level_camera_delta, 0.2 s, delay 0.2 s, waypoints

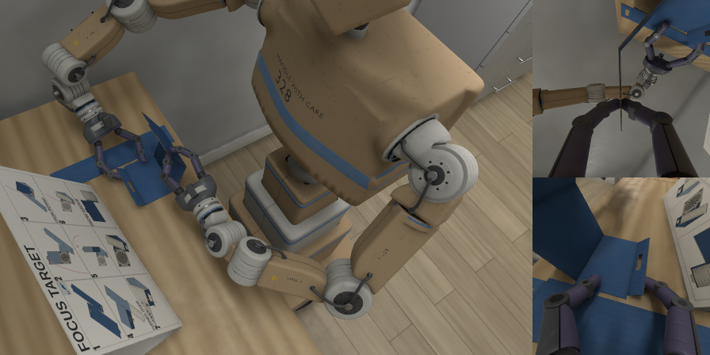R -253 928 531, 57 58 -57, -69 -4 -73, 59, tips 0 -38 146, 0 37 146. L -130 788 489, -56 -2 83, -77 39 -51, 0, tips 0 6 145, 0 -7 146. Base. Camera 1764, 9 87 49, 99 -11 0

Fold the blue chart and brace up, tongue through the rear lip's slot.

R500501500500500501500t500499501i500499501 L446524464556483449501t500490495i500514493 B500500500
